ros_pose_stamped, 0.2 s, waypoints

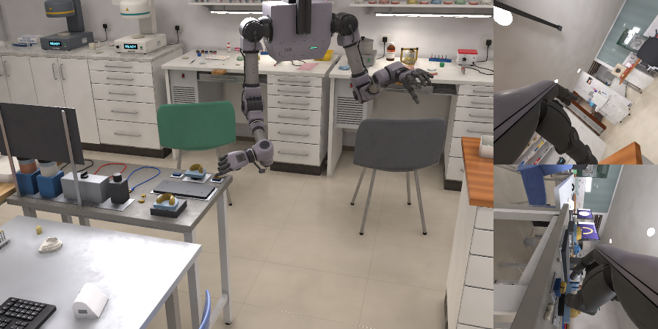R 356 -450 37, -42 -75 -51, 75 -61 27, 14, tips 15 26 124, 22 67 126, 5 43 74, -11 40 66, -27 38 59. L 559 338 377, 80 19 -57, -60 25 -76, 96, tips 15 12 123, 26 -105 124, 5 -106 125, -16 -106 122, -40 -102 103. Base. Camera 2347 -725 958, -90 18 -40, 21 98 -3
right_pose: {position: {x: 0.3560, y: -0.4497, z: 0.0367}, orientation: {x: 0.811, y: 0.311, z: -0.382, w: 0.316}}
right_gripper: {position: 0.0141}
right_thumb: {thumb_x: 0.0149, thumb_y: 0.0261, thumb_z: 0.1241}
right_index: {index_x: 0.0222, index_y: 0.0670, index_z: 0.1260}
right_middle: {middle_x: 0.0050, middle_y: 0.0434, middle_z: 0.0742}
right_ring: {ring_x: -0.0113, ring_y: 0.0400, ring_z: 0.0657}
right_little: {little_x: -0.0270, little_y: 0.0375, little_z: 0.0595}
left_pose: {position: {x: 0.5589, y: 0.3378, z: 0.3765}, orientation: {x: -0.575, y: 0.675, z: -0.211, w: 0.412}}
left_gripper: {position: 0.0960}
left_thumb: {thumb_x: 0.0150, thumb_y: 0.0120, thumb_z: 0.1231}
left_index: {index_x: 0.0259, index_y: -0.1054, index_z: 0.1244}
left_middle: {middle_x: 0.0050, middle_y: -0.1062, middle_z: 0.1253}
left_ring: {ring_x: -0.0161, ring_y: -0.1063, ring_z: 0.1217}
left_little: {little_x: -0.0397, little_y: -0.1020, little_z: 0.1032}
base: {forward: 0.0000, left: 0.0000, turn_left: 0.000}

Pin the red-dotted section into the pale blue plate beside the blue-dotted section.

right_pose: {position: {x: 0.3524, y: -0.4550, z: 0.0279}, orientation: {x: 0.811, y: 0.311, z: -0.383, w: 0.315}}
right_gripper: {position: 0.0142}
right_thumb: {thumb_x: 0.0148, thumb_y: 0.0261, thumb_z: 0.1241}
right_index: {index_x: 0.0226, index_y: 0.0670, index_z: 0.1260}
right_middle: {middle_x: 0.0050, middle_y: 0.0434, middle_z: 0.0743}
right_ring: {ring_x: -0.0115, ring_y: 0.0398, ring_z: 0.0653}
right_little: {little_x: -0.0272, little_y: 0.0379, little_z: 0.0593}
left_pose: {position: {x: 0.5587, y: 0.3375, z: 0.3764}, orientation: {x: -0.575, y: 0.675, z: -0.211, w: 0.411}}
base: {forward: 0.0002, left: -0.0001, turn_left: 0.000}
